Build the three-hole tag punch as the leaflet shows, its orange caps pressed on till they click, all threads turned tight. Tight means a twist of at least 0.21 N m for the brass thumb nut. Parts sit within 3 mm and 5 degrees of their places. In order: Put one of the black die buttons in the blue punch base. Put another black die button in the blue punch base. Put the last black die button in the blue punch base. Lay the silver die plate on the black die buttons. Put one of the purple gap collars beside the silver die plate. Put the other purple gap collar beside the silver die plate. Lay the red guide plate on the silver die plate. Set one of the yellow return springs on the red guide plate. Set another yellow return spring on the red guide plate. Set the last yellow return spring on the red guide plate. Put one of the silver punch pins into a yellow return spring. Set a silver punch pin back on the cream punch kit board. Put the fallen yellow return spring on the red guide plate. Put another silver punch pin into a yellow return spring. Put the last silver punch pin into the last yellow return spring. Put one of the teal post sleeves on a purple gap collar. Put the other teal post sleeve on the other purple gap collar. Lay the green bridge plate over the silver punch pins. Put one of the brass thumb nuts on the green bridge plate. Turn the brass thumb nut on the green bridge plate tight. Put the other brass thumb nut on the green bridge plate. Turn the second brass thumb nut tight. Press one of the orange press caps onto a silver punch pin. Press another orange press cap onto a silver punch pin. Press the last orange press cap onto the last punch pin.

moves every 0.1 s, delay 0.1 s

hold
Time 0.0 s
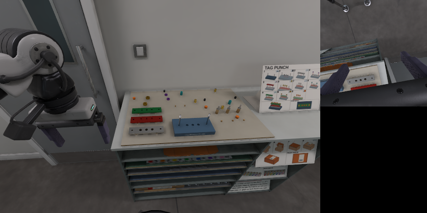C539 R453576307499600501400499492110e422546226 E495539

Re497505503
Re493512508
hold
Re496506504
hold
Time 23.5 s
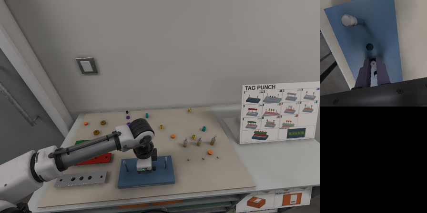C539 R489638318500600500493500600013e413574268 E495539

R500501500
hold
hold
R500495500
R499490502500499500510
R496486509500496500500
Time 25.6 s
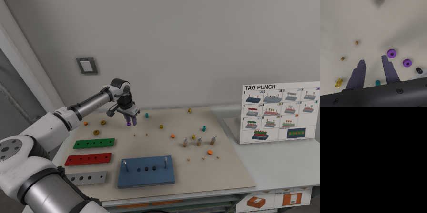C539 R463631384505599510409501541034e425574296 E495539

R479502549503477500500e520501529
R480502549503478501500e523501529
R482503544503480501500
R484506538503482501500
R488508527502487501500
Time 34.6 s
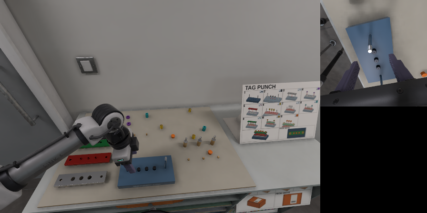C539 R475617317515599501492500600063e411572244 E495539

R457498495500501504500e502503473
R453511495499501504500e502509473
R450518495499500504500e503512474
R450521494499500505500e503512474
R450523494500500505500e504513477
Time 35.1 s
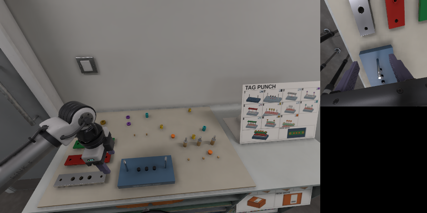C539 R451619314509600500492500600063e413577229 E495539

R451523494500500505500e504512479
R455523495500500504500e504510483
R461523495500500504500
R471521497500500503500
R481517498500500502500
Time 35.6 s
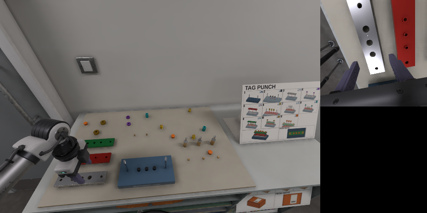C539 R428631311502600500492500600063e415583221 E495539

R491513499
R498508500500500501500
hold
hold
R500500500
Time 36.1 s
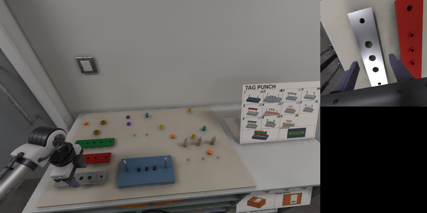C539 R424636311500600500492500600063e415585221 E495539

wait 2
R499502499
R499505498
R499509498
R500511499
R500510500
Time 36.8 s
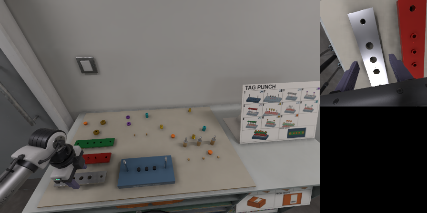C539 R424639310500600500492500600063e415587220 E495539

R500507500
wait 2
R500500500500500500460
R500500500500500500460
R500501500500500500460
hold
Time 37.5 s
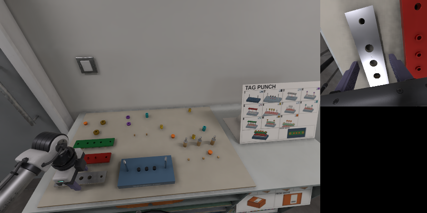C539 R424641310500600500492500600063e415588220 E495539

hold
hold
hold
R500500500500500500460
R500500500500500500460
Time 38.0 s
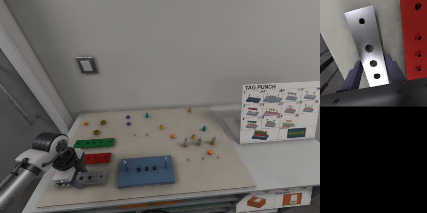C539 R424641310500600500492500600044e415588220 E495539

R500500500500500500490
R500500500500500500490
R500500500500500500490
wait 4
R501494500e500494501
R503487500e499490501
R508477501e498485503
R515467502
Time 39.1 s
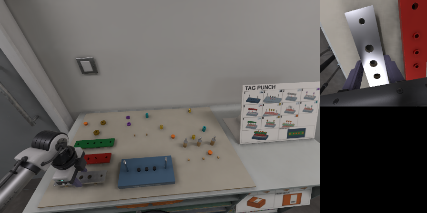C539 R426636310501600500492500600044e415584220 E495539

R522458503500500501500
R529457504
R534460504
R538466505e497478519
R543475506e497478522
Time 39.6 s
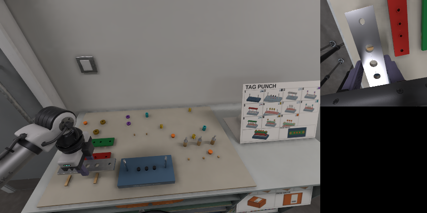C539 R442617312500600500492500600044e414573227 E495539

R547482506e497481527
R551490506e497485531
R552493507e499483537
R553496507e501481541
R553496507e503482545
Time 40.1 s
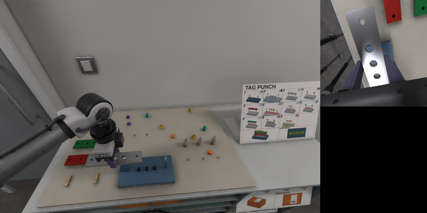C539 R469612315499600500492500600044e413564245 E495539

R549498506e506484545
R542500505e507487540
R531504504e506491530
R520506503
R510506502
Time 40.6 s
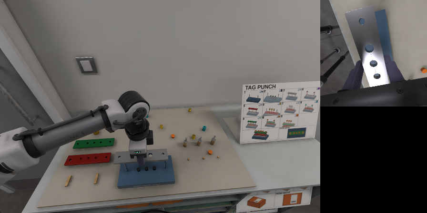C539 R488614318500600500493500600044e416558263 E495539

R503504500
R500501500
hold
hold
R500499500
R500500499
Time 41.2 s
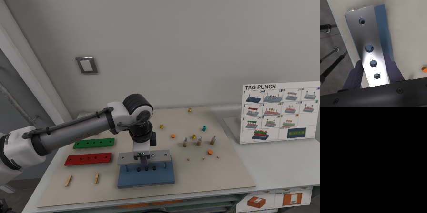C539 R489616318500600500493500600044e416559264 E495539

R501501499
R501502500
R500503500
R500503499
R500503499
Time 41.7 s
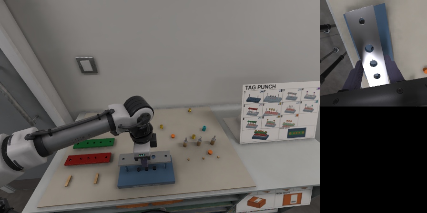C539 R489618318500600500492500600044e415560264 E495539

R500503500
R500503500
R500504500
R500504499
R500503500
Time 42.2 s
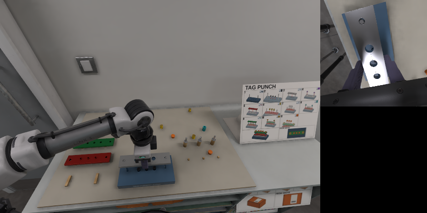C539 R489621318500600500493500600044e415561265 E495539

R500503500
R500503500
R500503499
R500498500
hold
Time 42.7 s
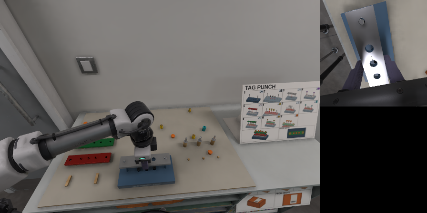C539 R489621318500600500493500600044e415562265 E495539

hold
hold
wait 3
R501499499
hold
R500500500
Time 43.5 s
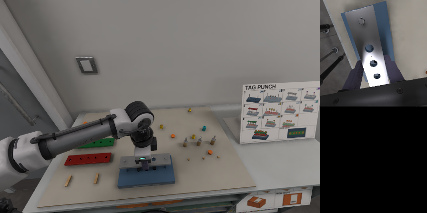C539 R489622318500600500493500600044e415562265 E495539

hold
R500500500
hold
hold
R500499500
hold
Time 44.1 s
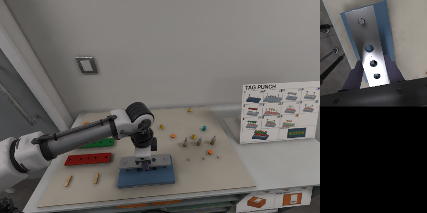C539 R489622318500600500493500600044e415562265 E495539

hold
R500503500
R501510499
R501518499
R500523499499501500500
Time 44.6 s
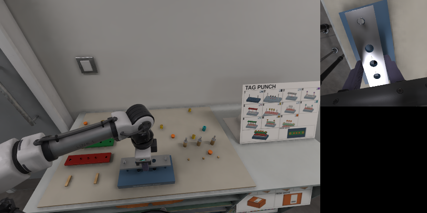C539 R489626318500600500492500600044e415565266 E495539

R500523499e499509504
R501520499500500500500e500507504
R501513499e500505503
R500506500e500504502
R500502500e500502501
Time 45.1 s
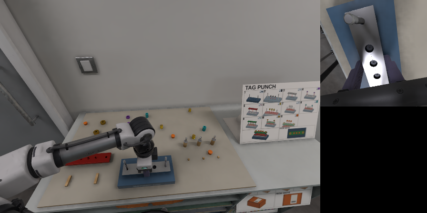C539 R489637318500600500492500600044e414569268 E495539

Re500500500
hold
hold
R500498500
hold
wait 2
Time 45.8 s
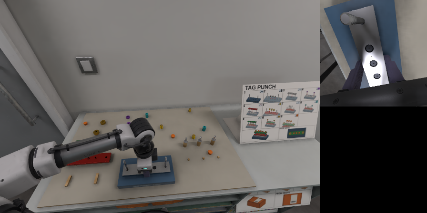C539 R489637318500600500493500600044e414569268 E495539

R500500500500500500510
hold
hold
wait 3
R500495500
R499490502500500500490
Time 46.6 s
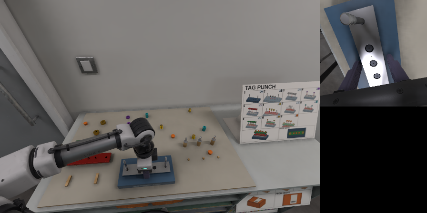C539 R489637318500600500493500600054e414569268 E495539

R495486509
R491485518
R486488531
R482494541e504498514
R478500547e505501518
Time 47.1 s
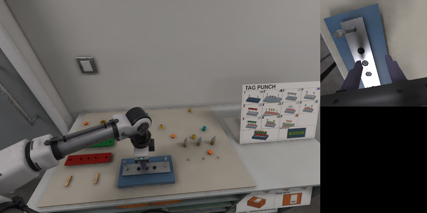C539 R485630328500600500493500600044e415568271 E495539

R477502550e506503521
R476504551e507505523
R476504551e508506524
R476505551e509506525
R476505552e512506529
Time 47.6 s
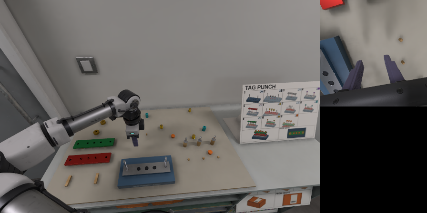C539 R473631355501600499493501600044e419570284 E495539

R476504552e513506529
R477504551e515507530
R478506546e515508528
R481508541500500501500e516506526
R486510530
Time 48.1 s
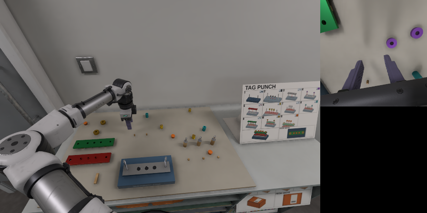C539 R461634380501600499493501600044e427574299 E495539

R491511520501500501500
R495509510
R498507504
hold
hold
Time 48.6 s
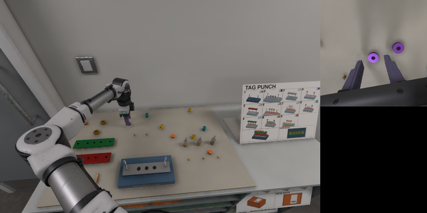C539 R458638388500600499493501600044e430576302 E495539

hold
R500504499
R500509499
R500511499
R500510499
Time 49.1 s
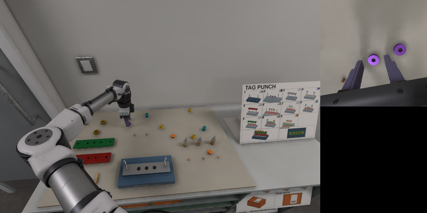C539 R457641388500600500493500600044e429578302 E495539

hold
R500502500
hold
R501500500500500500460
R501500500500500500460
R500500500500500500460
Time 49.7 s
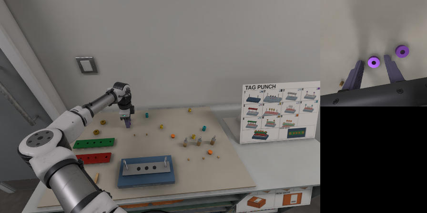C539 R458642388500600500493500600044e429579302 E495539

hold
R500500500500500500469
hold
R500500500
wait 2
R500495499
R501489496
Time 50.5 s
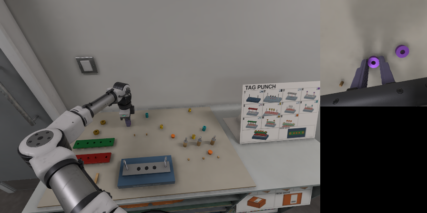C539 R458642388500600500493500600023e429579302 E495539

R502483488
R504479479e490486484
R505477467e485483474
R507477458e483483468
R508480452e483485464
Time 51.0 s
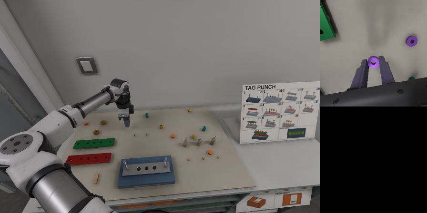C539 R460631374500600500493500600023e423572291 E495539

R509481449e484487462
R509481448e486487461
R509481449e488488461
R509481449e490489461
R509481449500500499500e492490459
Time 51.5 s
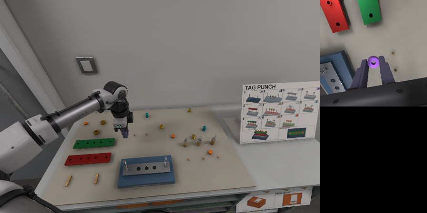C539 R464622347499600500493500600023e416565271 E495539

R509482448e494491458
R509482449e496492459
R508485453e498494463
R507490460e499497467
R506497470e500500476
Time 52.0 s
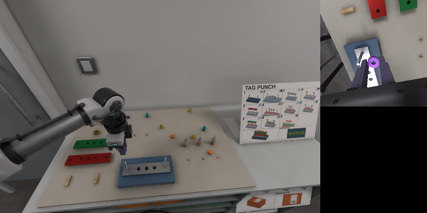C539 R468614322500600501493499600023e413561250 E495539

R504502481
R502505491
R500505497
hold
R500501500
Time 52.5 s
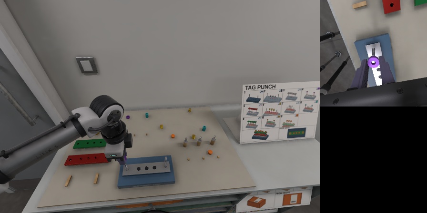C539 R469615316500600500493500600023e413562245 E495539

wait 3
R501501500
R501503499
R501505499
R500506500
R500506501
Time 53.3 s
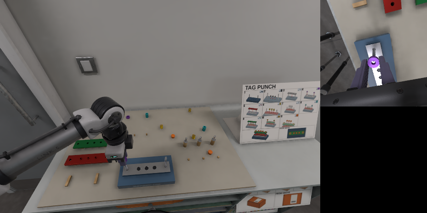C539 R470617316500600500493500600023e413563246 E495539

R500506500
R500505500
R500505500
R500506500
R501506500
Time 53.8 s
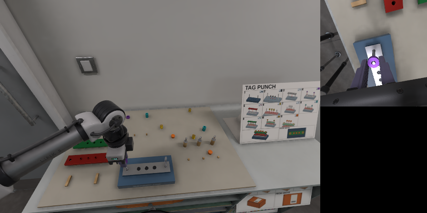C539 R470620316500600500493500600023e413565246 E495539

R500506500
R500504500
R500500500
hold
hold
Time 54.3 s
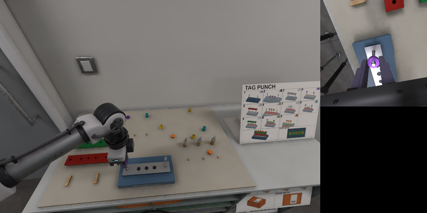C539 R470621316500600500493500600023e413565246 E495539

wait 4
R499501500
hold
R499502500
hold
R500501500
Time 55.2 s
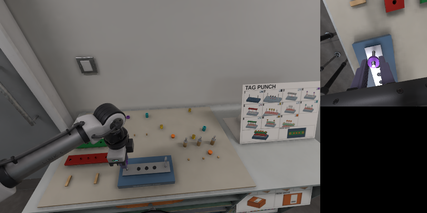C539 R469622316500600500493500600023e413566246 E495539

R501502500
hold
hold
hold
R500505500
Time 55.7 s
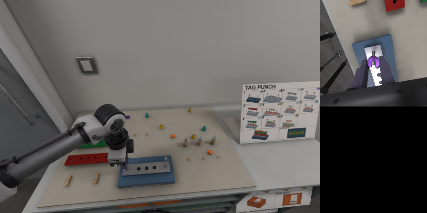C539 R470622316500600500493500600023e412566246 E495539

R500510500
R500517500
R500521499
R500521500
R500518500e499506501
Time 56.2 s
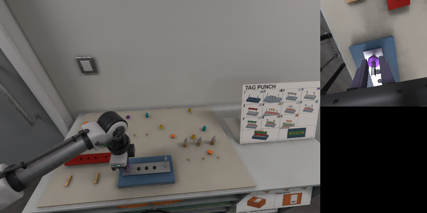C539 R470631316500600500493500600023e412571247 E495539

R500512500
R500506500
R500503500
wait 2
R500500500500500500511
hold
